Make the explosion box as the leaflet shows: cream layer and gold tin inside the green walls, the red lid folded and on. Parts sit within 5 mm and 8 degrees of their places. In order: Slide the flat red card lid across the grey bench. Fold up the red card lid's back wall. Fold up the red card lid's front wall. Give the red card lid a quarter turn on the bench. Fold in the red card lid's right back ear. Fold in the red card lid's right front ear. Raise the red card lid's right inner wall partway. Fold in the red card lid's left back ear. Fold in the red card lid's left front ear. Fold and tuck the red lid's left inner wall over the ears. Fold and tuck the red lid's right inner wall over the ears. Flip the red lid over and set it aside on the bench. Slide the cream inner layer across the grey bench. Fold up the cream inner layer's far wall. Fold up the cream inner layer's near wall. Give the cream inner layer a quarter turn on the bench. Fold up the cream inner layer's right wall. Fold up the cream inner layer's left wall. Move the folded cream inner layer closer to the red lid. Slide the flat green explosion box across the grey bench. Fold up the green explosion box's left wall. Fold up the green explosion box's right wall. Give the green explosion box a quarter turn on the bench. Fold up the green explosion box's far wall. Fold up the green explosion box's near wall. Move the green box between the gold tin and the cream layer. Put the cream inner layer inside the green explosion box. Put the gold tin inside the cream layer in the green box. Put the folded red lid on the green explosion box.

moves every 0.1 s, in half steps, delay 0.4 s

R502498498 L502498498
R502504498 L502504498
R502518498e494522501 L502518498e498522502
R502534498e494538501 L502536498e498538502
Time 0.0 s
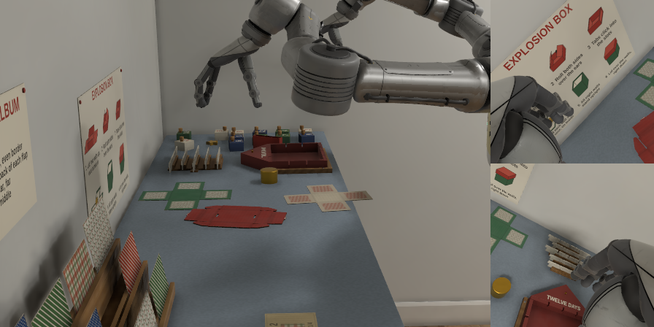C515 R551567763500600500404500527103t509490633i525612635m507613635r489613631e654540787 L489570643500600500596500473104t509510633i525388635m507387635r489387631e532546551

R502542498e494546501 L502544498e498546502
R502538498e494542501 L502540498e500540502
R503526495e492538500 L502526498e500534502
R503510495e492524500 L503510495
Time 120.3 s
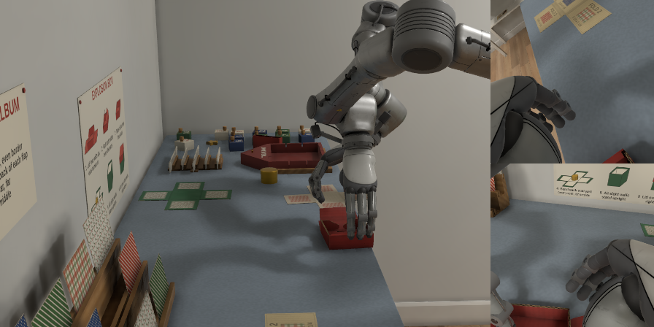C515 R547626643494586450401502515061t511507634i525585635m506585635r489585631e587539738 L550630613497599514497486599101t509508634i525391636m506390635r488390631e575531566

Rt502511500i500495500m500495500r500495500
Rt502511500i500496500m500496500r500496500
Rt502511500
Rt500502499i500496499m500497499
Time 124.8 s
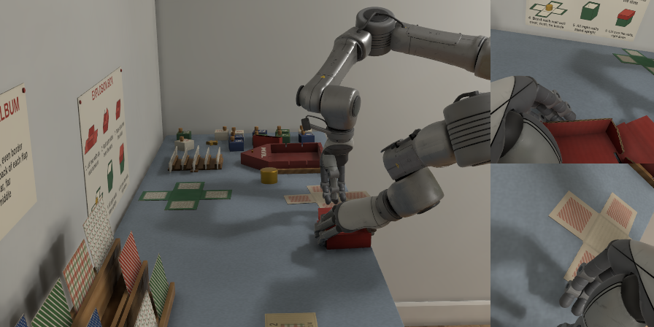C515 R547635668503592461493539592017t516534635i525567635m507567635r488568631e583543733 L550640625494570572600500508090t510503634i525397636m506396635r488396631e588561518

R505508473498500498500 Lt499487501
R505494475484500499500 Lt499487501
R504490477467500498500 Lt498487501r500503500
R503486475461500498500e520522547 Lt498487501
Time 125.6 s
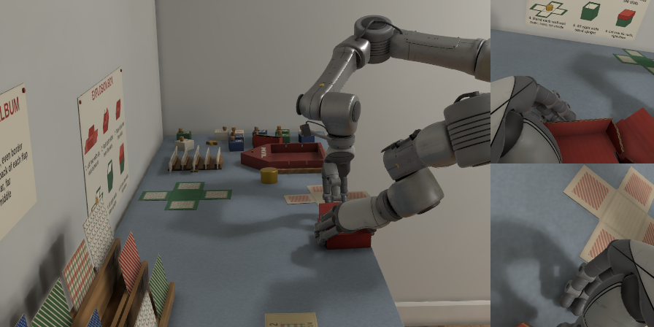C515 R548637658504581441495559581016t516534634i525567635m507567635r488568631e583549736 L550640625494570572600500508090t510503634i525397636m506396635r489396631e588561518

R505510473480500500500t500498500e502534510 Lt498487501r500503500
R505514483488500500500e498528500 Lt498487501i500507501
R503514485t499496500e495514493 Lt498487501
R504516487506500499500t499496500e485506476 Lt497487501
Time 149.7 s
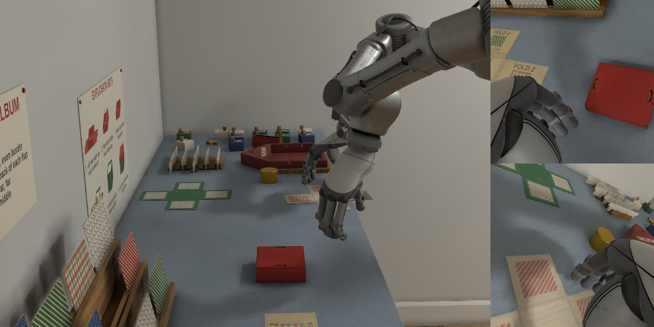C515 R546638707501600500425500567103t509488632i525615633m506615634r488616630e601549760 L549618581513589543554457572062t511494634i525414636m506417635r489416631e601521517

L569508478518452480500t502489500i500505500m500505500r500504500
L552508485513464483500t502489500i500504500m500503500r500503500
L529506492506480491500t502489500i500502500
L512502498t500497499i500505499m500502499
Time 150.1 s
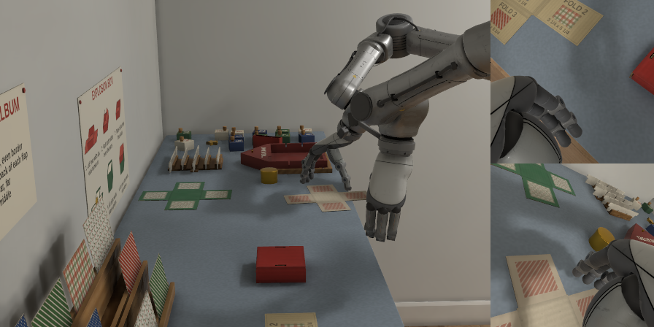C515 R546638707500600500425500567103t508486631i525617633m506617633r488618629e601549760 L563619577505581559519441579039t513482634i525426636m506428635r489427631e611523506

Lt500501500i500501500m500501500
Lt500499500
Li500501500
Lt501489498i500505498m500502499
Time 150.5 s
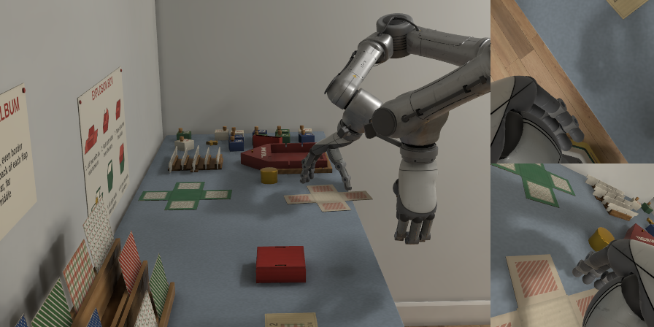C515 R546638707500600500426500567103t508486631i525617633m506617633r488618629e601549760 L569620575500577564501436577023t515471634i525432635m506431635r489430631e616525502

Lt500499500i500499500m501500500
Lt500500501m500499500
R500498502
Li500499500
hold
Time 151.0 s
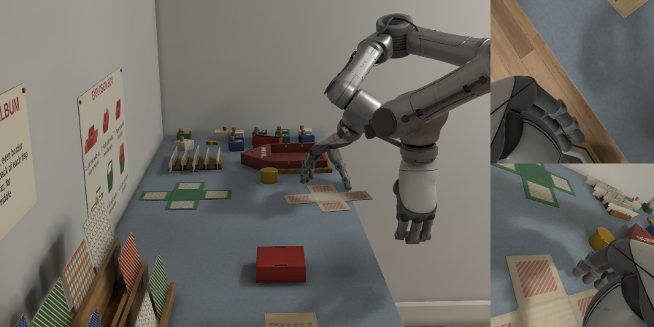C515 R546638707500600500425500567103t508486631i525617633m506617633r488618629e601549760 L569620575501577564501436577017t516466633i525435634m506432635r489430631e616525502

hold
R502512500
R502528500
R502534500
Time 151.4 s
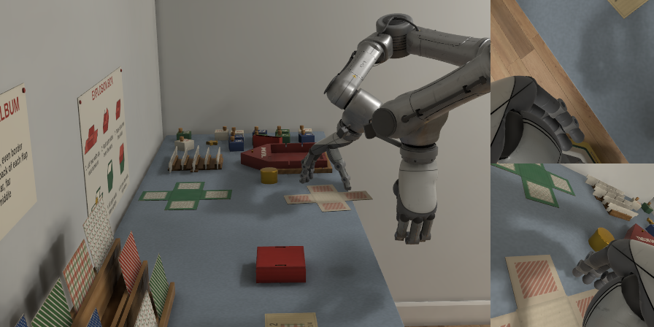C515 R546638708500600500426500567103t508486631i525617633m506617633r488618629e602549760 L569620575501577564501436577022t515468635i525431635m506430635r489430631e616525502

R504528499
R504520499
R504514497
R505506483
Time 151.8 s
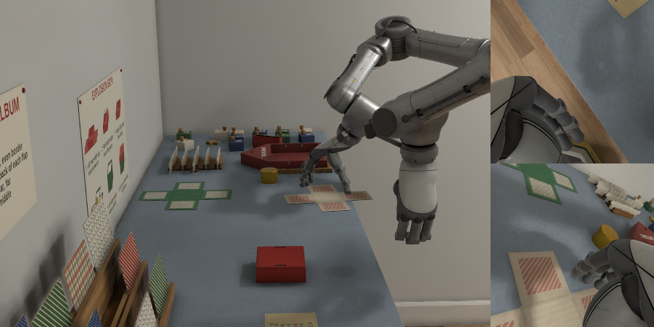C515 R546642707500600500426500567103t508486631i525617633m506617633r488618629e600552759 L569620575501577564501436577022t515468635i525431635m506430635r489430631e616525502

R509504464498502500500
R512502436498504498500
R514502418m501496501e447512439
R516502409500504498500m501494501
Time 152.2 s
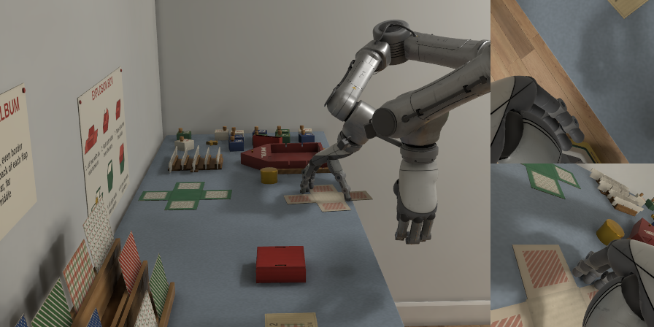C515 R547645706500600501426499567103t508486631i525617633m506620632r488618629e599553758 L570620575501577564501436577022t515468635i525431635m506430635r489430631e616525502

R518502407
R520502406498504498500m501494501
R518500407498504498500m501494502
R518502409498504498500
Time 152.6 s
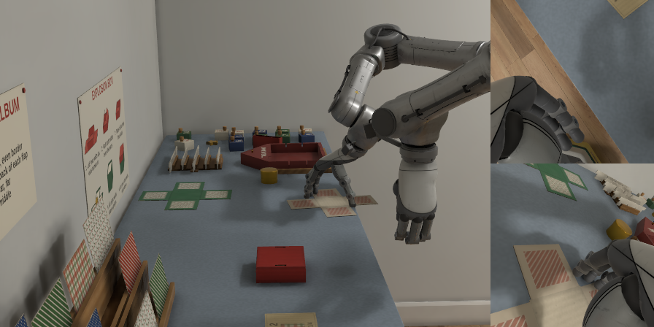C515 R549645689499600501428499569103t508485631i525617633m506620632r488618629e589555747 L569620575501577564501436577022t515468635i525431635m506430635r489430631e615524502

R518502409498504498500m501494502
R518502407498504498500
R516502407498504498500
R518502409
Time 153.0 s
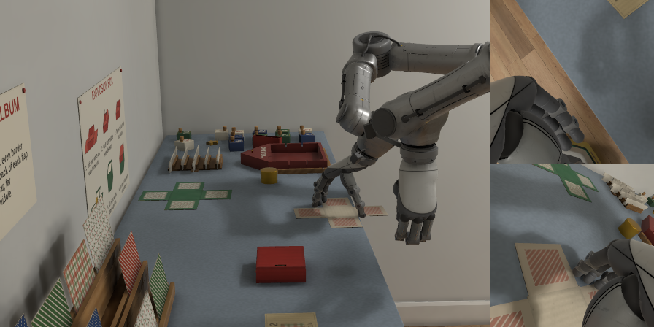C515 R552645673499600501430499571103t508486631i525617633m506618633r488618629e580559731 L569620575501577564501436577022t515468635i525431635m506430635r489430631e615524502

R519502413496502499500e480494410
R514502430496504499500m501494501e486484421
R511502451e492496451 Le498504500
R507502476
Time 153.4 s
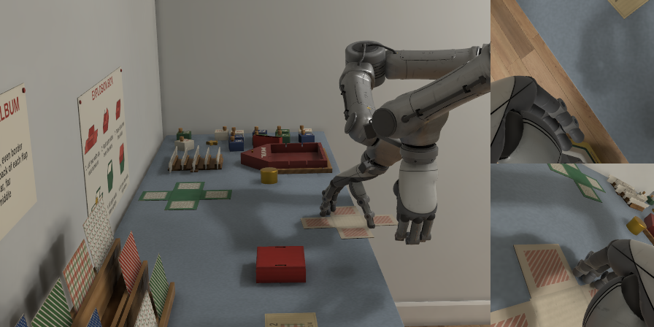C515 R555645654499600502432498573103t508486631i525617633m507618633r488618629e573563713 L569620575501577564501436577022t515468635i525431635m506430635r489430631e615524502

hold
hold
hold
R502498500
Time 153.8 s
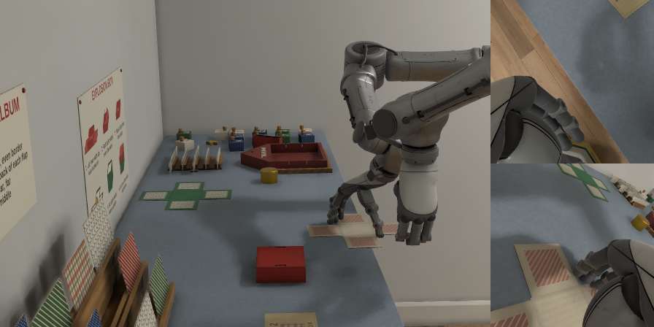C515 R557645643499600501434498575103t508486631i525617633m507615633r488618629e571561701 L569619575501577564501436577022t515468635i525431635m506430635r489430631e616525502

R502490500m499498502
R502476502m499498501e502470500
R501462504m499502500e503448495
R502446502m500504499
R500440502498502498500t500502501i500497502m500500501r500497501
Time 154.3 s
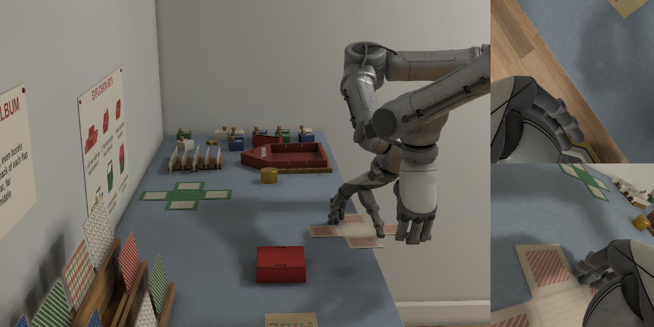C515 R557645643499600501433499575103t508486631i525617633m507614633r488618629e571561701 L569620575501577564501436577022t515468635i525431635m506430635r489430631e616525502

R493456507491510496500t501505503i500494503m500495502r500494502
R485474515482518491500t501508503i500490503m500490502r500491502 L501500506
R480486522473526489500t502510502i500489502m500489501r500489501 L502504520502498500500
R477486527467532486500t502511501i500489500m500489500r500489500 L502510540
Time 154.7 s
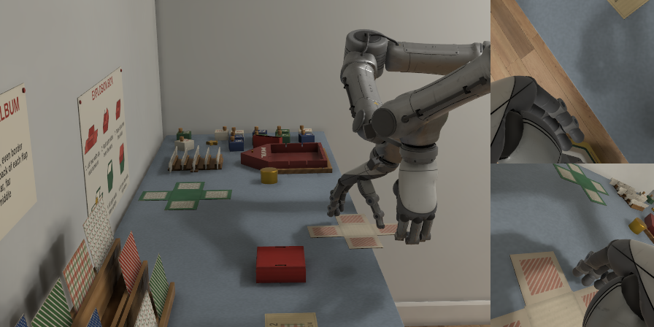C515 R557636643499600500433500575103t508486631i525617633m507616634r488618629e572551702 L569620575501577564501436577022t515468635i525431635m506430635r489430631e616525502

R475486527465536487500t501506500m500489500r500489500 L502516559504498499500
R475486526465536487500t500501500m500489500r500490500 L502520569504498499500e444502544
R474486524465534487500t500502500i500498499m500489500r500490500 L500520571506498501500e443502550
R474488524465534487500t501506500i500494500m500489500r500489500 L502520571504498501500
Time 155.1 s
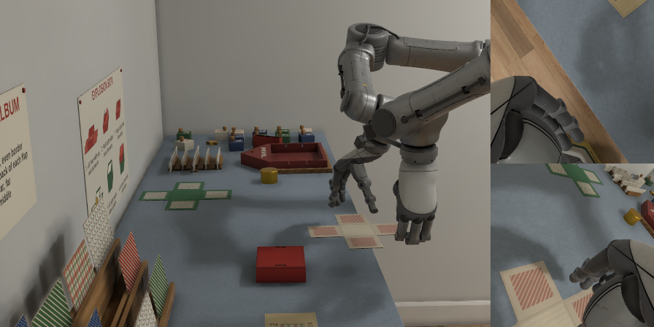C515 R554631645505599485445515582092t510496634i525603638m507605636r488607631e574552714 L569621577500576565500435576022t515468635i525431635m506430635r489430631e613525504

R471492520465536487500t502510500i500491500m500489500r500489500 L502520571504498501500
R470500514465536487500t502510500i500489500m500489500r500489500 L502522573506498501500
R463520497469528490500t502510500i500489500m500489500r500489500 L502522573506498501500
R459536480478522492500t502510500i500489500m500489500r500489500 L502520569504498499500
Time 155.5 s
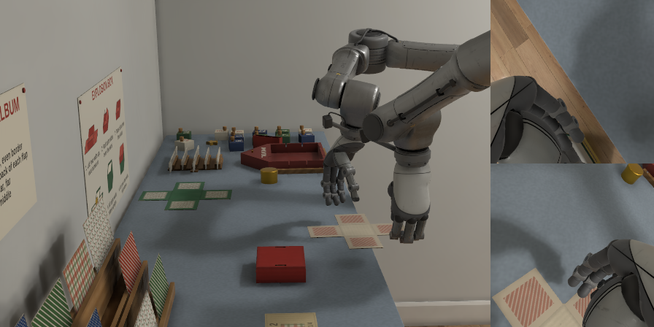C515 R548628649507591459470541586078t510500634i525599635m506591636r488594631e578556728 L569625591500574567499433574022t515468635i525431635m506430635r489430631e601525514

R463542471487512495500t502510500i500489500m500494500r500489500 L501518557504498499500e461510551
R474538471t502510500i500489500m500494500r500495500 L500518543504498501500
R488532480t502511500i500489500r500495500 L501536524
R500530492t502511500i500495500 L502560510
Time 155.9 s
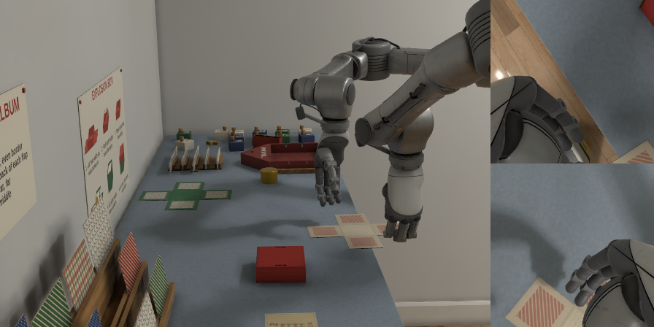C515 R541630649503579439494562579052t512512634i525586636m506577636r489580631e580565734 L569630606498572570498430572022t515468635i525431635m506430635r489430631e591528525

R502528500t500503500m500498499r500498500 L503566504
R502524502t500503499i500496499m500498499 L503556504
R502516502t500501500i500498500m500500499 L503534505
R504512501i500499500m500502501 L502512508
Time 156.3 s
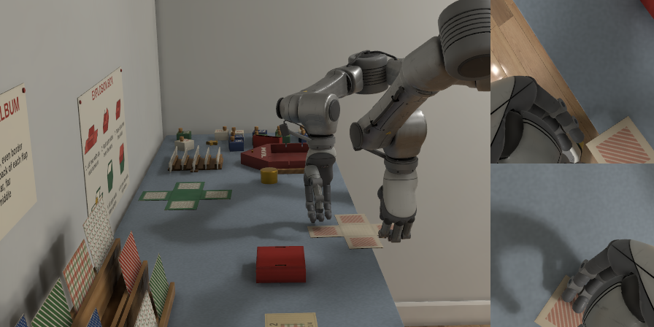C515 R536638644503576435498565576027t515527634i525571636m506570636r489570631e579570729 L569638614498571571498429570022t515468635i525431635m506430635r489430631e585532532

R504510499t500504500i500499500m500503502 L501500516
R504510497t500506499i500498500m500503502 L501498524e489500525
Ri500498500 L502498530e486500533
Rt500500501i500502500m500507502 L502498530e487502529
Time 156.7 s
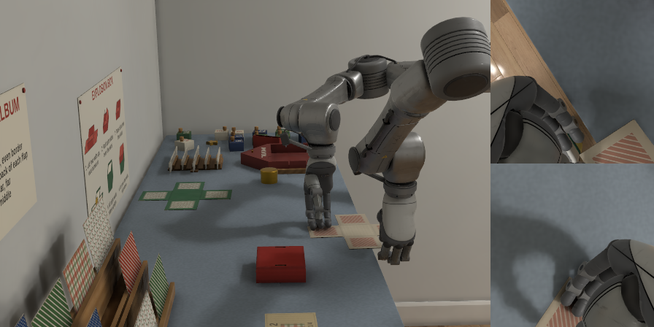C515 R535641645502576436497564576021t515529634i525569635m506565633r489570631e579572729 L569646616498570571498429570022t515468635i525431635m506430635r489430631e581537535

Rt500498501m500508503 L502498518e492504520
Rm500509504 L501498506
Rm500511504
Ri501502501m501511504
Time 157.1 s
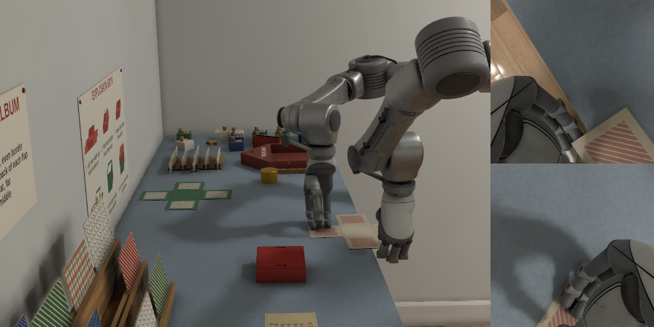C515 R535642645502577436497564577014t516534633i525567635m506562633r489570631e579572729 L569646621498571571498429571022t515468635i525431635m506430635r489430631e579537541

Rm501512503 L502496500
Ri501502501m501513504 L502486498
Rm500514504 L499472494
Rm500515504 L491466498
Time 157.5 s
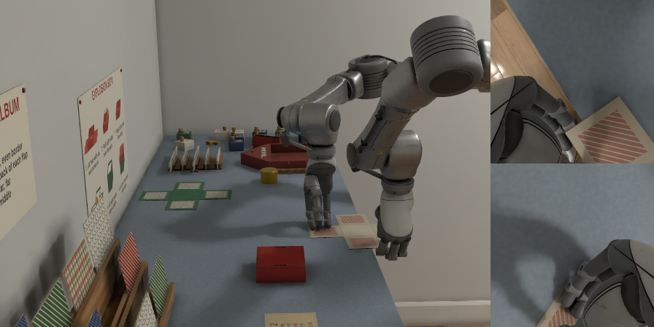C515 R535642645502577436497564577017t515532634i525568635m506564634r489570631e579572729 L569646622498571571498429571022t515468635i525431635m506430635r489430631e579537542

Rm500515504 L482464502
Ri500502501m500515504 L463464507
Rm500516504 L449464512
L449462520
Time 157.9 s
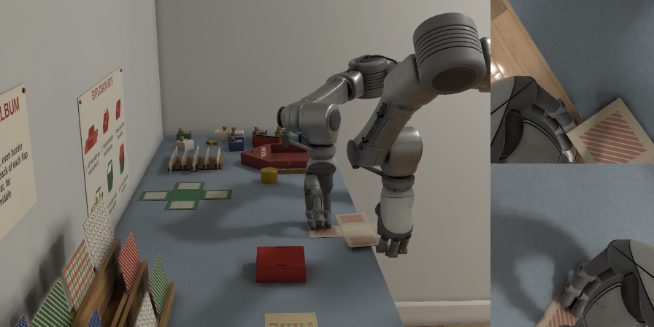C515 R536641644502577436498564577018t516532634i525569635m506565634r489570631e579572729 L568642621498571571498429570022t515468635i525431635m506430635r489430631e580534540

Rm501517504 L458460527
L477462539
Ri500502500m501517504 L495468548
Rm501517504 L507478556i500501500e489486547
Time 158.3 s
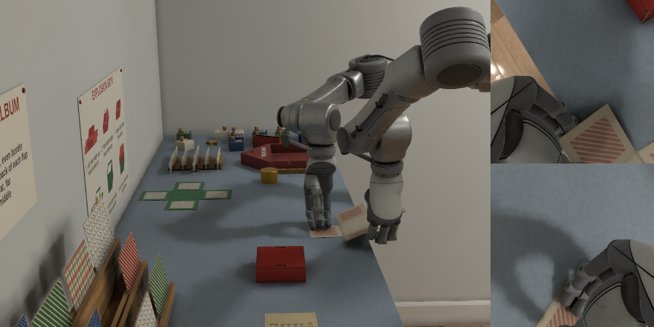C515 R535641644502577436497564577019t516532634i525569636m506566634r489570631e579572729 L560635623498571571498429571022t515468635i525431635m506430635r489430631e581533539

Rm501518504 L513488556
Ri500502500 L513502555500500500500i500502500
L508514549i500501500
Rm500519504 L502524538t500498499m501503500
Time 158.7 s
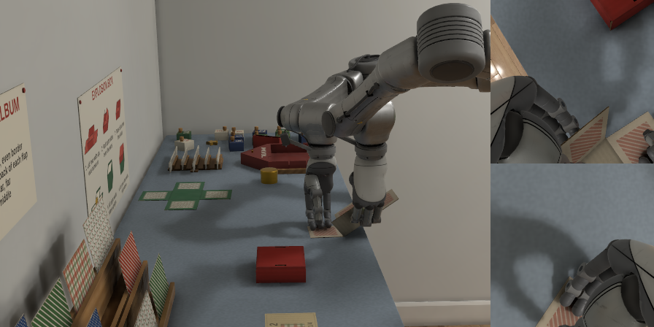C515 R536641644502577436498564577019t516532634i525569636m506567635r489570631e579572729 L556628631498571571498429571022t515468635i525430635m506430635r489430631e579530546

L502528528i500499500
Ri500501500 L500530518
L501528514m500501500
Rm501520505 L500526510
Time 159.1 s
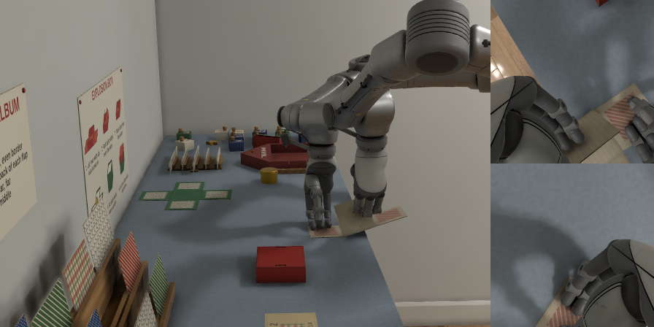C515 R536641644502577436498564577020t516532634i525570635m507567635r489570631e578572729 L558630643498571571497429571022t515469635i525432635m506430635r489430631e576532556

Ri500500501 L502524508m499500500
L501522504m500499500
Ri500499500 L500516502m500499500
L500510500
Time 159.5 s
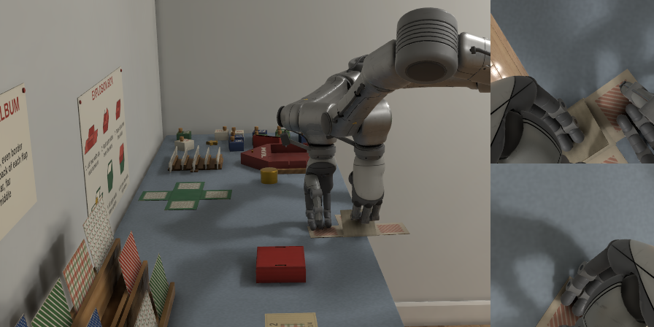C515 R535641644502577436498564577020t516532634i525570635m506567635r489570631e578572729 L558636646498571571498429571021t516468634i525431635m507432635r489430631e574536560

Rm500520504 L500506500
hold
Lm500498501
L502496502m500497501
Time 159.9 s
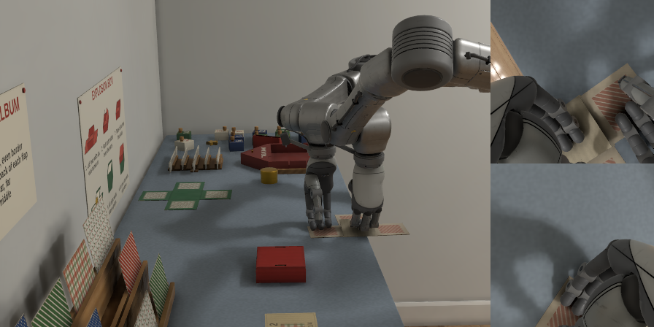C515 R536641644502577436498564577020t516532634i525569636m507568636r489570631e578572729 L558639647498571571497429571021t516468634i525431635m507432635r489430631e573538562

L502488500m500496501
Rm501520503 L502478498
L501472494
L500470490m500501500
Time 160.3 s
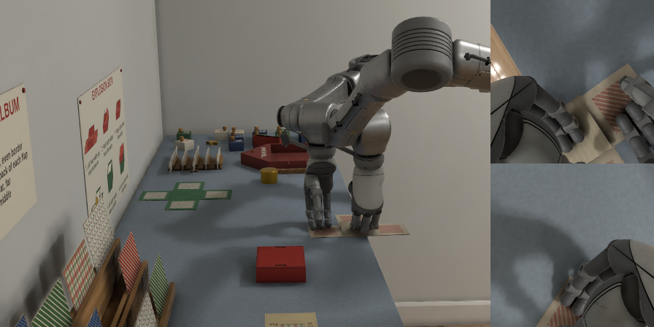C515 R535641644502577436498564577020t515532634i525569635m506568636r489570631e578572729 L558639647498571571497429571021t516468634i525431635m507432635r489430631e573538562

L499470486
L502470481e510480480
Rm500521504 L503470475
L502478467
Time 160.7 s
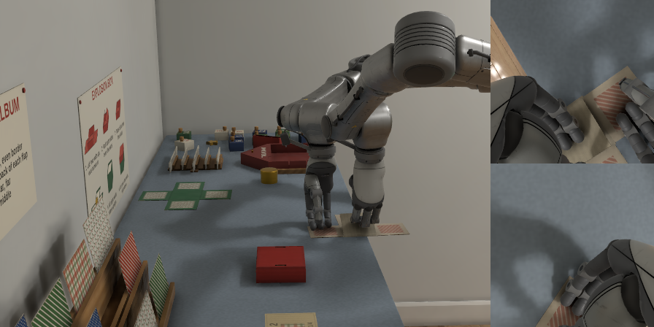C515 R536641644502577436498564577020t516532634i525569635m507568635r489570631e578572729 L558634645498571571498429571022t516468634i525431635m506430636r489430631e575535559

L501490463498500500500
L502504469487500498500
Rm501521504 L502512477477500498500
Rm501521504 L500516492469500500500
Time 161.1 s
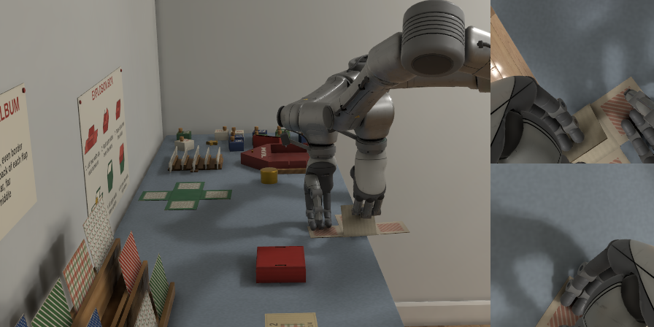C515 R536641644502577436498564577020t516532634i525569635m506568635r489570631e578572729 L558629640497571571498429571021t516468634i525431635m506431636r489430631e577530554

L500516500467500500500
L501514496471500498500
L502510487477500498500
L502504477
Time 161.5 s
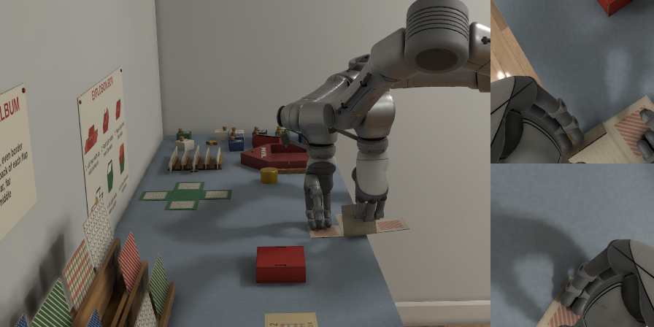C515 R536641644502577436498564577020t515532634i525569635m506569635r489570631e578572729 L559631635498579561497439579021t516468634i525431635m506431636r489430631e577528557

L501500475
L500488482
L500476492
L497460495502500500500e513474483
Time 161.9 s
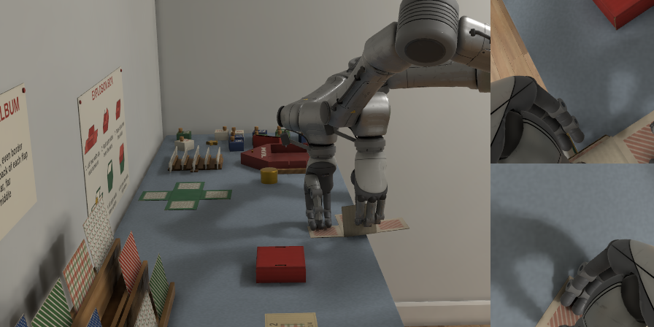C515 R536641644502577436498564577020t515532634i525569635m507569635r489570631e578572728 L559634632499588547497453588021t516468634i525431635m506431636r489430631e576527565

Rm500521505 L495454493506500501500e515476473
L496468493
hold
hold
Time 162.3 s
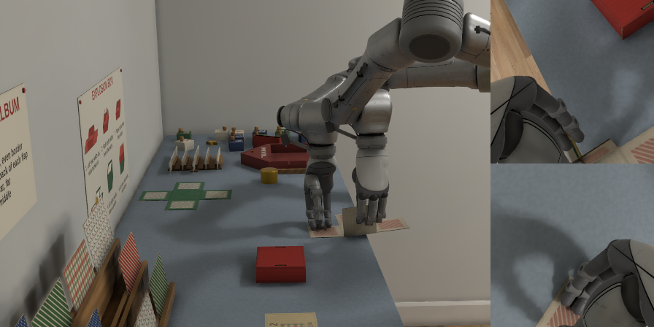C515 R536641644502577436498564577020t516532634i525569635m507569635r489570631e578572729 L558628629498587548497452587021t516468634i525431635m506431636r489430631e578524562

hold
hold
Rm501521503
L498500502
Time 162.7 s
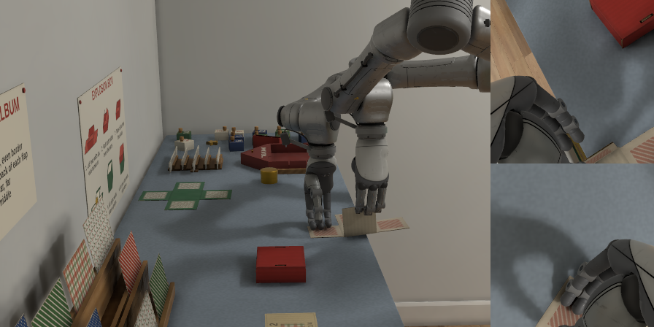C515 R535641644502577436498564577021t515532634i525569635m506569636r489570631e578572729 L558625628498587550497450587021t516468634i525431635m506431636r489430631e580522559

Rm501520503
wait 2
R502500502
R502488502
R503474504
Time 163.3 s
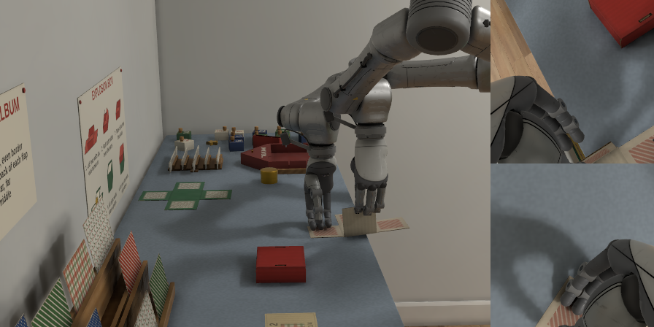C515 R536641644502577436498564577020t516532634i525569635m507569636r489570631e578572729 L558625629498587550497450587021t516468634i525431635m506431636r489430631e580522559

R507464507m500513502 L498500500502500500500
R524466530m500504501 L476502501506500501500
R546474556496502501500m499486498 L447506500510502500500
R566480583494502501500m499482496 L424512505514502499500
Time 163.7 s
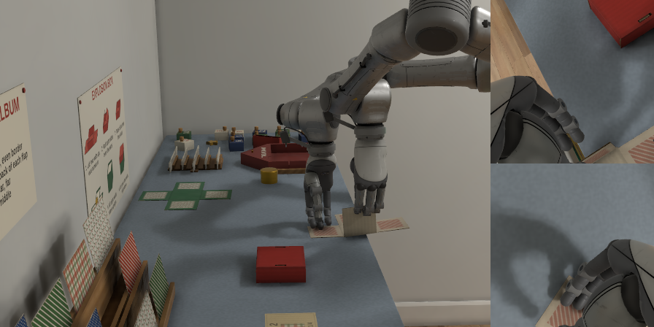C515 R535638644502577436498564577028t515532634i525569635m507583638r489570631e579570729 L557625629498587550497450587021t516468634i525431635m506431636r489430631e580522559

R578482594494502499500 L411520516518502500500
R592490592493500497500m500493498 L426532539517502503500
R602496581493500497500 L449540561515500503500
R602500569494500499500 L477538566511500502500e478548551
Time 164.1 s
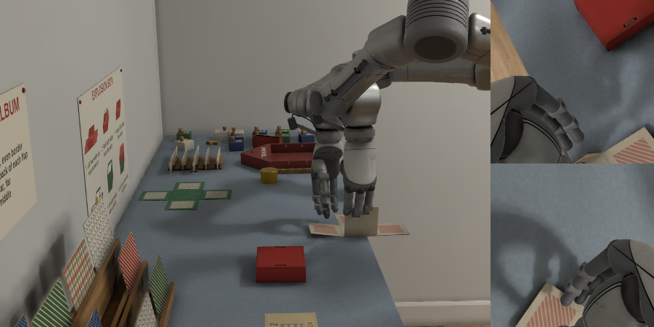C515 R545632657500575434498566575023t515532634i525569635m506574637r489570631e585567742 L545627630500582557497443582021t516468634i525431635m506431636r489430631e578528556

R591508557494500499500m500499500 L493532555
R553534532 L502530530
R516560509 L502530510
R497568495e488534490 L499528496502498502500
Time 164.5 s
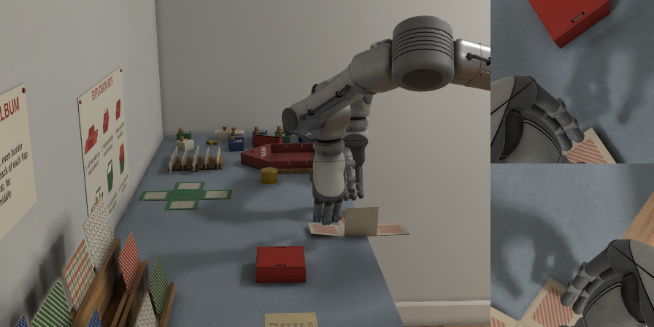C515 R565631673500571430499570571021t515532634i525569635m506570635r489570631e602564762 L535634642500577564498436577021t516468634i525431635m506431636r489430631e573539562

R498558492 L499526496
R502534491 L504518497
R504512489 L504512501
R501500484500500500500 Lm500496501
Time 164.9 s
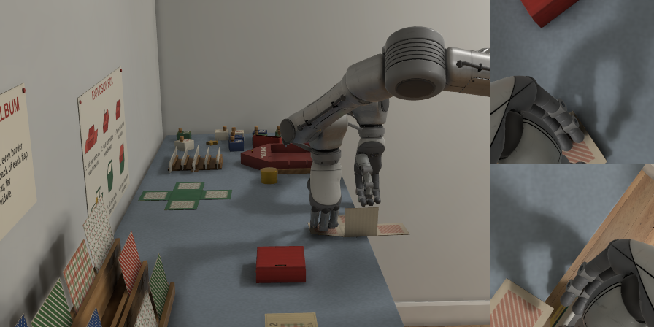C515 R569642676501571429499571571021t515532634i525569635m506569635r489570631e607568766 L535640644499577564498436577021t516468634i525431635m506431636r489430631e572544566

R499498474 L503510504m500494502
R500498469 L503510504m500493502
R500496469 Lm500492503
R501484484 Lm500490503
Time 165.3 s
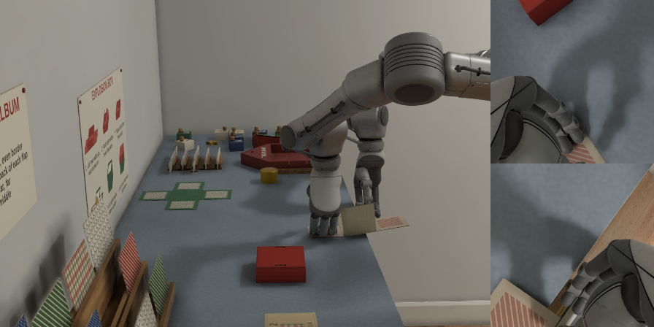C515 R569646674501571429499571571021t515532634i525569635m506569635r489570631e605571765 L535642644499577564498436577019t516468634i525431635m506435634r489430631e571545566

R499472496 Lm500489504
R488466500 Lm500488504
R475464497 Li501498501m501488505
R457464490 Lm501487505
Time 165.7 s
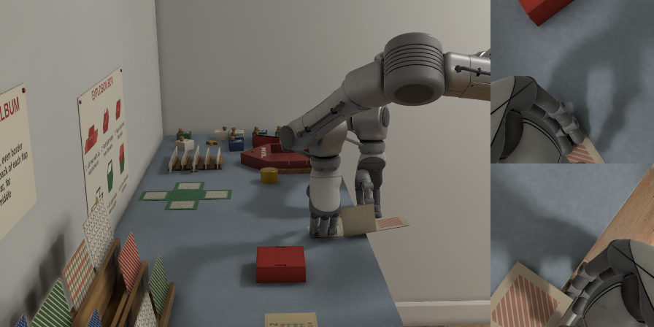C515 R569645668501571429499571571021t515532634i525569635m506569635r489570631e601572761 L535642644499577564498436577018t516468634i524432635m506436633r489430631e571545566

R448464484 Lm501487505
R448462476 Lm500486504
R459462469i500499500
R478462462 Li500498500m500486503
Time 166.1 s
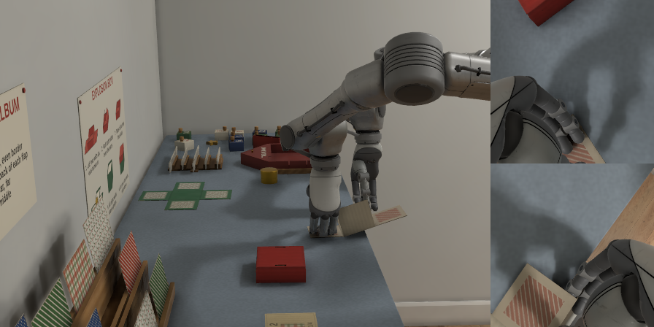C515 R564638668501571429499571571021t515532634i525570636m506569635r489570631e600569760 L535642644499577564498436577019t516468634i525431635m506434635r489430631e571545566

R496466452 Lm500485503
R511476445
R517488442 Lm501485504
R515502444i500498499e469500457 Lm501484504
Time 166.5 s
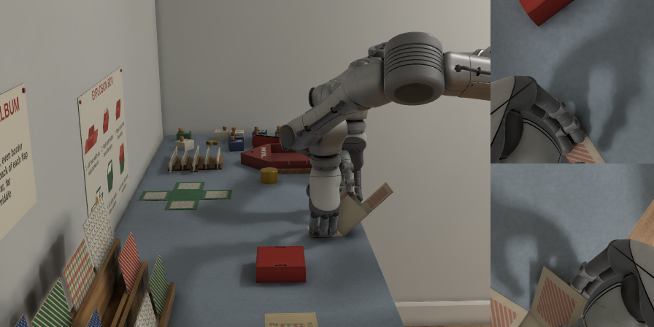C515 R555629661501571429499571571021t515532634i525570636m506569635r489570631e594566754 L535641644499577563498437577020t516468634i525431635m506434635r489430631e571545566

R511514451i500499500
R504524460 Lm501484504
R500530469i500501500m500497499 Lm500484504
R500530480
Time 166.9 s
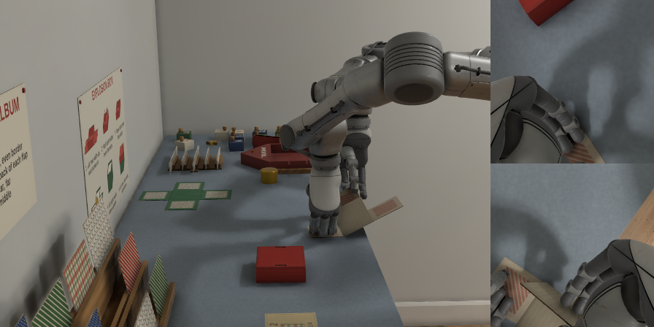C515 R558627651501571430499570571024t515529635i525569635m506572636r489570631e588565746 L535641644499577563498437577020t516468634i525430635m506433635r489430631e571545566

R501528485 Lm500483504
R502528489 Li500500501
R500526492m500501501
R501522496 Lm501482504
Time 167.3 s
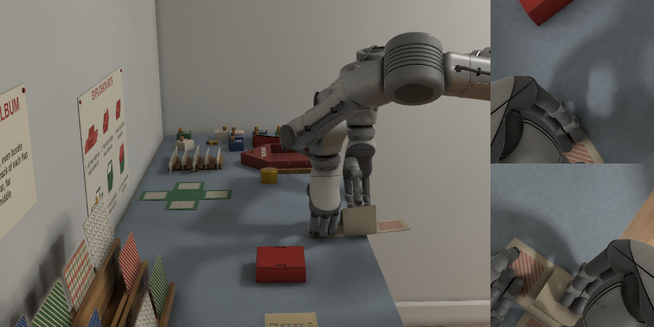C515 R558633644501571429499571571020t515532634i525569635m506568635r489570631e585569741 L535641644499577564498436577021t516468634i525430635m506433635r489430631e571545566

R502516498i500501501m500501500
R502510498 Li500499500m501482505
hold
R500502498 Li499500499m501482504
